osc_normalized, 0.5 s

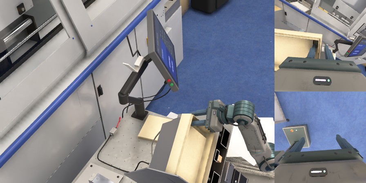R 353 -531 990, 0 0 -100, 0 -100 0, 110. L 638 648 1268, 90 9 -43, 25 -92 32, 29. Camera 144 1708 2443, 43 -62 -66, -87 -49 -10

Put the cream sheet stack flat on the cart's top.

[0.004, 0.002, -0.001, 0.000, 0.000, 0.001, -1.00, -0.225, 0.028, 0.096, 0.086, 0.086, 0.185, 0.44]
